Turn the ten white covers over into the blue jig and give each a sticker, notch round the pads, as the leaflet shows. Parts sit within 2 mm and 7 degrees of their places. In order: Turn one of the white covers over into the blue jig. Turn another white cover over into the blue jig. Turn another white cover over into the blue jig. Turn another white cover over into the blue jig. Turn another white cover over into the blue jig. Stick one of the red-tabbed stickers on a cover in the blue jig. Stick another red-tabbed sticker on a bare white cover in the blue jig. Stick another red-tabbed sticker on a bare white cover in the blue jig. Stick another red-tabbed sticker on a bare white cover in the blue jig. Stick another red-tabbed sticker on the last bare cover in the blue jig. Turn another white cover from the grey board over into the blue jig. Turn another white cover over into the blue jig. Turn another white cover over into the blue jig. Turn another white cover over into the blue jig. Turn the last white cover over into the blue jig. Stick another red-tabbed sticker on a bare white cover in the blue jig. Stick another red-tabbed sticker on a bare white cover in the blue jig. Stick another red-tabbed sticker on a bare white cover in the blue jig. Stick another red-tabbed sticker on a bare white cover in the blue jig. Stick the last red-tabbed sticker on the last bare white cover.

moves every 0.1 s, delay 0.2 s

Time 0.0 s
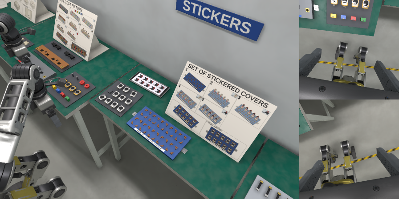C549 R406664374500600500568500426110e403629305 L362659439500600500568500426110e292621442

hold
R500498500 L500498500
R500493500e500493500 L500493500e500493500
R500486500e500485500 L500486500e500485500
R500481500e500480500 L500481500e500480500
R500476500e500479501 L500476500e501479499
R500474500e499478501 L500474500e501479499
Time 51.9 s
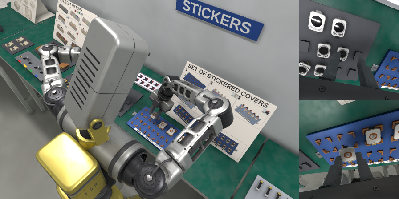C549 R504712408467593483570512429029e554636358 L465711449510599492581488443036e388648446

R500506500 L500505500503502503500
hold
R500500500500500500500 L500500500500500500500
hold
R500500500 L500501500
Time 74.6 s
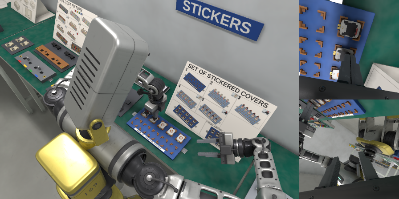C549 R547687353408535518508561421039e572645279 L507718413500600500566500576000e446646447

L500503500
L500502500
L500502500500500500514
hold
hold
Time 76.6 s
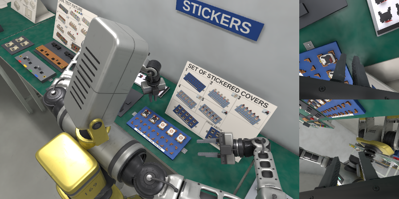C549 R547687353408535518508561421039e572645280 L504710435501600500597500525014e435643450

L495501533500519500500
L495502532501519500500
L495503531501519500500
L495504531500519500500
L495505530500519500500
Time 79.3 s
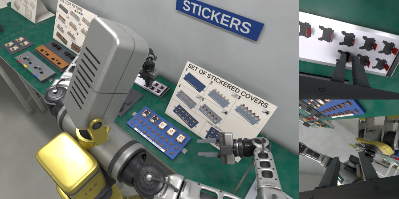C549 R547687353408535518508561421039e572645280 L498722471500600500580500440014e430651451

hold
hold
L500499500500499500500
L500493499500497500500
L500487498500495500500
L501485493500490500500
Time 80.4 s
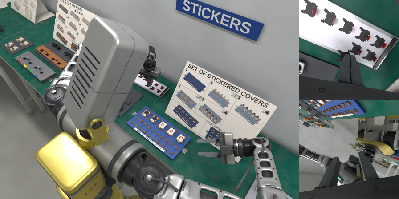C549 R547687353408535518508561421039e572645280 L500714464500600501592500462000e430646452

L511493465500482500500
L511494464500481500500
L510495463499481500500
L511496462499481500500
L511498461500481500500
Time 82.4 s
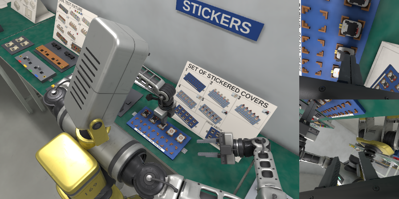C549 R547687353408535518508561421039e572645280 L518717403500600500566500575000e458645440

L500504501
L501507503
L501507502
L500505501
L500504500
L500503500
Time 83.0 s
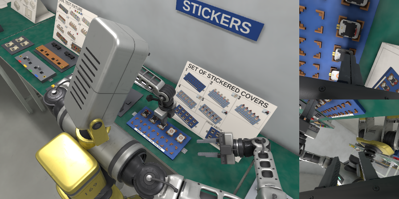C549 R547687353408535518508561421039e572645280 L518719404500600500566500575000e458646440

L500502500
L500502500500500500514
hold
hold
hold
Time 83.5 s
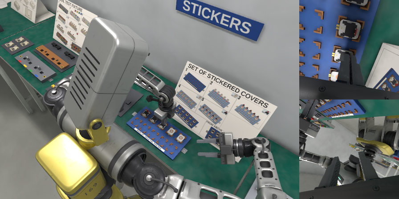C549 R547687353408535518508561421039e572645280 L518720404500600500566500575014e459647440

L500499500
L500491500500501500500
L499483501500504500500
L498484505500509500500
L498488510500514500500
L497491517500517500500
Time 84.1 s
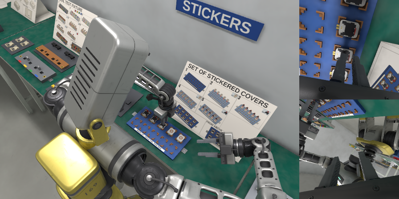C549 R547687353408535518508561421039e572645280 L518717404500600500568500573014e458645441

L496492522500519500500
L495494527500519500500
L495495529500518500500
L494496531500519500500
L493497533500519500500
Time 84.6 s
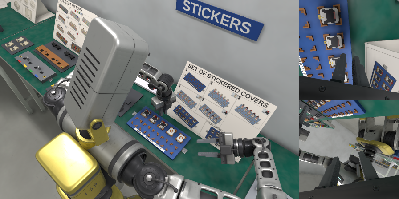C549 R547687353408535518508561421039e572645280 L516712414500600500588500548014e452643444

L493498534501519500500
L494499534501519500500
L494500535500519500500
L493501535500519500500
L493502534500519500500
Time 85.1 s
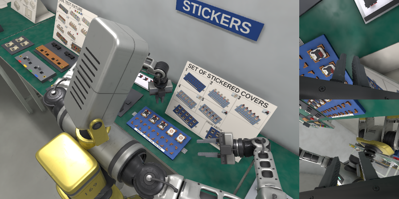C549 R547687353408535518508561421039e572645280 L512710432500600500599500514014e443643448

L494503534500519500500
L494504532501519500500
L494505531501519500500
L495506528500519500500
L495507525500518500500
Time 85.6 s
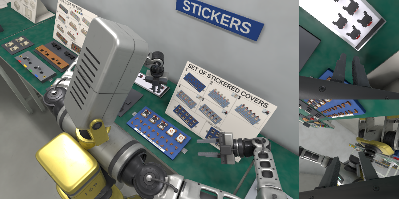C549 R547687353408535518508561421039e572645280 L509711451500600500597500478014e437645450

L496508520501517500500
L497508515501516500500
L499507509500512500500
L500506504500508500500
L500503501500505500500
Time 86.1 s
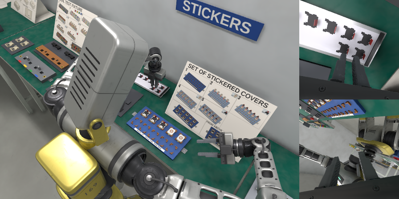C549 R547687353408535518508561421039e572645280 L506715464500600500584500446014e436648450

hold
hold
L500504500
L500508500501501500500
L500510500
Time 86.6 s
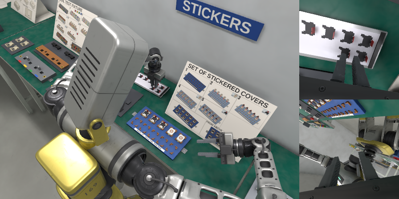C549 R547687353408535518508561421039e572645280 L506717465500600500580500440014e437649450

L500509500500500500500
L500507500
L500504500
hold
hold
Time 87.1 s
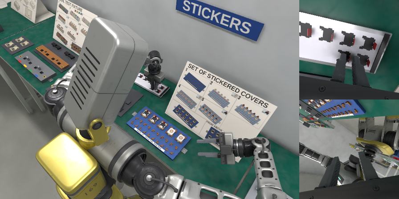C549 R547687353408535518508561421039e572645280 L506721465500600500579500439014e437651450

L500500500500500500486
hold
hold
hold
L499499500
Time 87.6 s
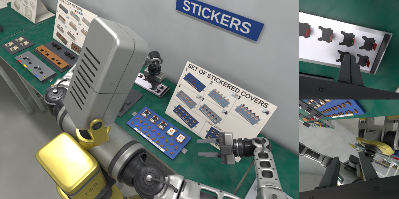C549 R547687353408535518508561421039e572645280 L506722465500600500579500439000e437651450

L499493500500498500500e500494501
L499486498500495500500e499489501
L500484492500490500500
L500487485500485500500
L500490478500483500500
L501489472500482500500
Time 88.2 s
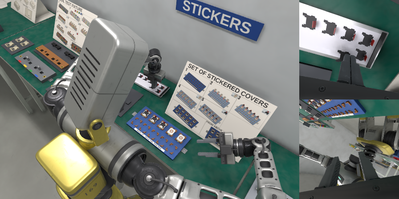C549 R547687353408535518508561421039e572645279 L506716462500600500586500449000e436648450

L502490467499481500500
L504492464499481500500
L506493462500481500500
L508494461500481500500
L509495460499481500500
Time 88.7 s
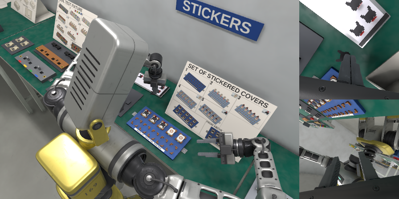C549 R547687353408535518508561421039e572645280 L507711445500600500598500482000e436644450

L511496460499481500500
L512497460500481500500
L513499460500481500500
L515500461499481500500
L516502462499481500500
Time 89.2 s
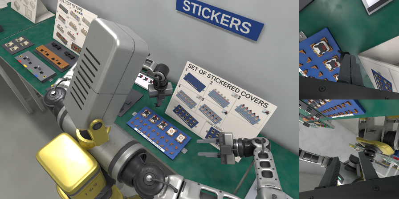C549 R547687353408535518508561421039e572645280 L513709423500600501598500518000e445642447

L517503464500481500500e527499485
L518504466500481500500e527498483
L517506469500481500500
L516509473500482500500
L514510479500483499500
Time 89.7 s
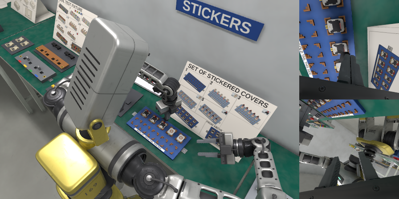C549 R547687353408535518508561421039e572645280 L522710403500600500585500552000e460642439

L511511485500485499500
L506511491499488500500
L503509496499491500500
L501505499
hold
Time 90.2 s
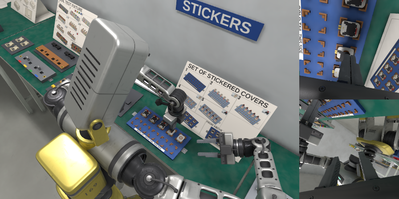C549 R547687353408535518508561421039e572645279 L528716394500600500567500574000e469645432

hold
hold
L500504502501500500500
L501508503
L501508502
L500505500
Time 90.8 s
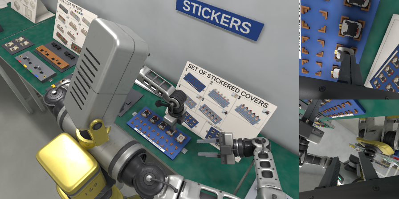C549 R547687353408535518508561421039e572645279 L528718394500600500566500575000e469646432

L500504499
L500504500
hold
L500503500500500500514
hold
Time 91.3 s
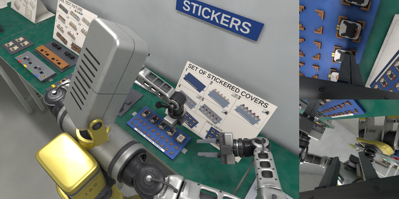C549 R547687353408535518508561421039e572645279 L529720395500600501566500575000e469648432

hold
hold
L500499500
L499491500500501500500
L498483501500504500500
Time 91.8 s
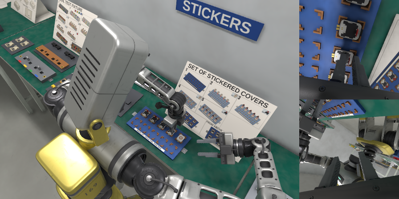C549 R547687353408535518508561421039e572645279 L529721395500600501566500575014e469648432

L496484505500509500500
L492488510500514500500
L487491516500518500500
L484492521500519500500
L482493525500519501500
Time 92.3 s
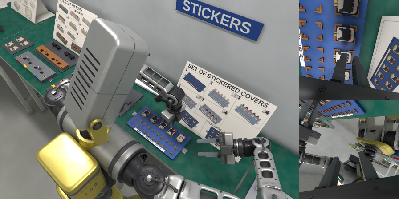C549 R547687353408535518508561421039e572645279 L526714398500600501578499563014e467644434

L483495529500519501500
L484496531500519500500
L485497533500519500500
L487498535500519500500
L489499536500518500500
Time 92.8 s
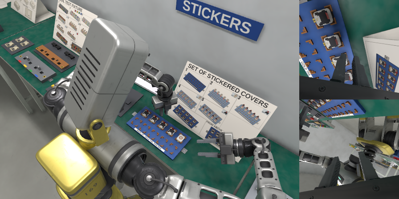C549 R547687353408535518508561421039e572645279 L516711413500600500595500531014e454642443

L491500536500518501500
L493501537500519501500
L496502537500520500500
L498502537501519500500
L501503535501519500500
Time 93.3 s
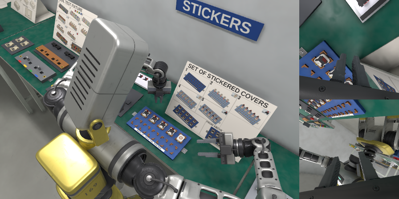C549 R547687353408535518508561421039e572645279 L511711433500600500600500495014e442643448

L502505534500519500500
L504506532500519500500
L506507529500519500500
L506508523501518500500
L505508517501516499500
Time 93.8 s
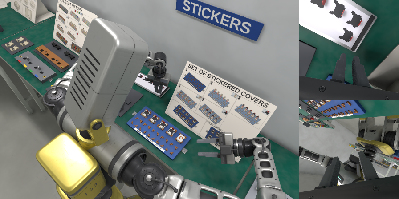C549 R547687353408535518508561421039e572645279 L512713452500600500592500460014e441646449

L503507510500512499500
L502506505500509500500
hold
hold
L500500500
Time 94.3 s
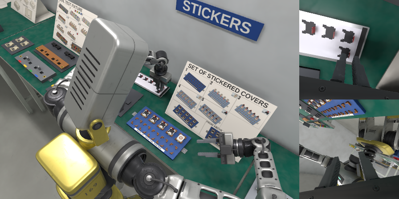C549 R547687353408535518508561421039e572645279 L514717459500600500579500439014e444649448

hold
L500501500
L500504500
L500507500500499500500
L500508500
L500508500
L500507500
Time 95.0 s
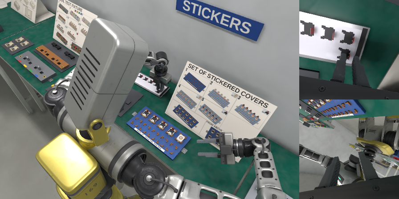C549 R547687353408535518508561421039e572645279 L514719459500600500580500440014e444650448

L500505500
hold
hold
L500500500500500500486
hold
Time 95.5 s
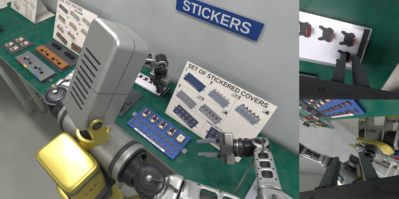C549 R547687353408535518508561421039e572645279 L514722459500600500580500440014e444652448

hold
hold
L500499500500499500500
L499493500500497500500e500493501
L498486498500495500500
L496484491500490500500
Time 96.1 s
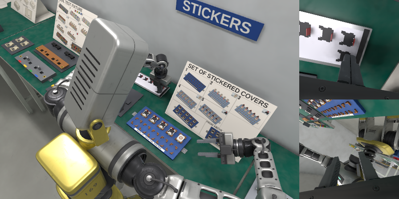C549 R547687353408535518508561421039e572645279 L514722459500600500580500440000e444652448

L493487483500486500500
L491489475500483500500
L491490468499482500500
L493490464499481500500
L495492461500481500500
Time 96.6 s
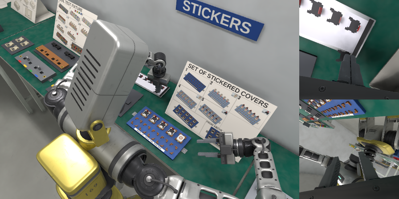C549 R547687353408535518508561421039e572646279 L511715452500600501591500459000e440646449

L498493459500481500500
L501494458499481500500
L506496457499481500500
L509497457499481501500
L513497457500481500500
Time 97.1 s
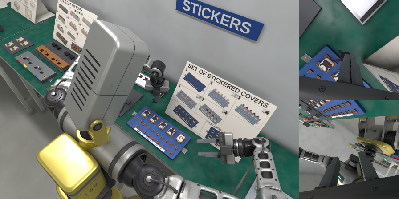C549 R547687353408535518508561421039e572646279 L509710430501600501600499493000e440642449

L517498459500481500500
L521500460499482500500
L524502462499482500500
L526503464500481500500
L528504466500481500500
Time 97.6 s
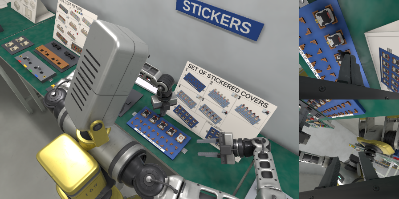C549 R547687353408535518508561421039e572646279 L518709407500600500596500529000e456642442

L529506469500481499500
L528509473500482499500
L524511480500483499500
L519511486499485499500
L512510493500488500500
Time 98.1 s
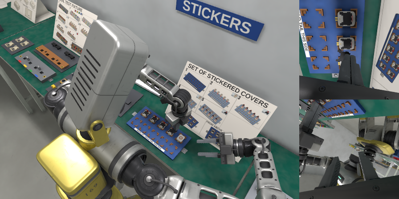C549 R547687353408535518508561421039e572646279 L533712389500600501579500561000e473644427

L506509497500492500500
L502505499500496499500
hold
hold
L500500500
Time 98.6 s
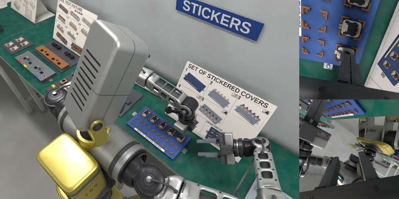C549 R547687353408535518508561421039e572646279 L539717385500600500566500575000e478648422

L500501500
L501504501
L502506502
L501506501
L500505501
L500504500
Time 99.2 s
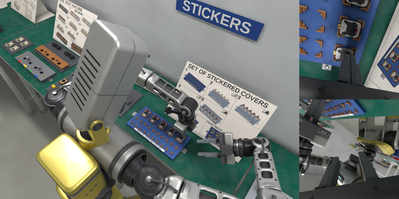C549 R547687353408535518508561421039e572646279 L539718385501600500566499575000e478649421

L500504500
hold
L500502500500500500514
hold
hold
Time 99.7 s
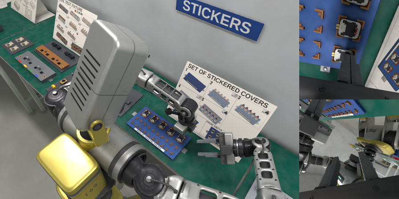C549 R547687353408535518508561421039e572646279 L539720386501600500566499575000e478650421

hold
L500498500
L499491500500501500500
L498483501500503500500
L492483504500509500500
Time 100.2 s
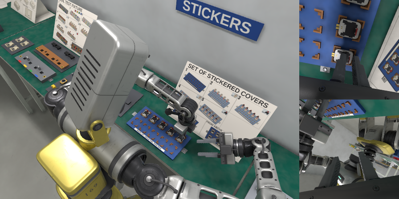C549 R547687353408535518508561421039e572646279 L539720386501600500566499575014e478650421

L485487508500514500521
L475490514500517501500
L466490519500518501500
L459491522500519500500
L456492524500519500500
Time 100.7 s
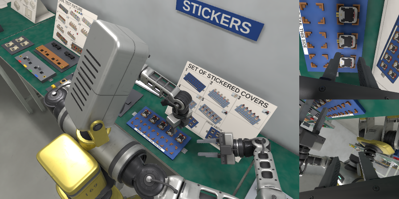C549 R547687353408535518508561421039e572646279 L531712390500600500581500558035e473645428

L454493525500518501500
L453494525500517501500
L452496525500516501500
L452497525500516501500
L452497525500516501500
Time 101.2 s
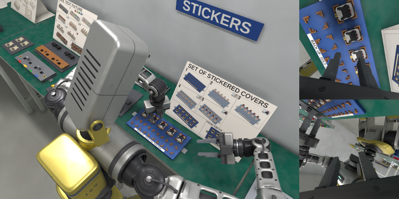C549 R547687353408535518508561421039e572646279 L506708403501600500596499527035e451641444

L453498526500516501500e445497511
L453499526500516501500e441498507
L453500525500516500500e438502502
L452501525500516501500e439503496
L452502526501517501500
